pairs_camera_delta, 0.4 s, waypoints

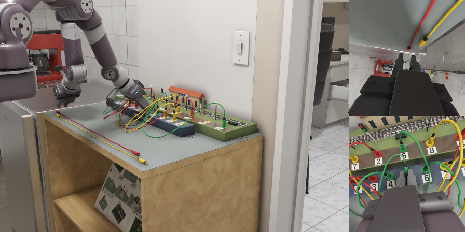R -107 -33 1441, 54 60 58, 60 21 -77, 10. L -471 -53 1533, -47 49 73, -78 17 -61, 21. Base. Camera 408, -1 -96 -27

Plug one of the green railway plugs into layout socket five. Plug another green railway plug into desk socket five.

R: position x=-13 y=-54 z=-60 rotation rx=-11.3 ry=-7.8 rz=-4.3 grip=-10 | L: position x=+0 y=+0 z=+0 rotation rx=+0.0 ry=+0.0 rz=+0.1 | base forward=+0 left=+0 turn_left=+0.0
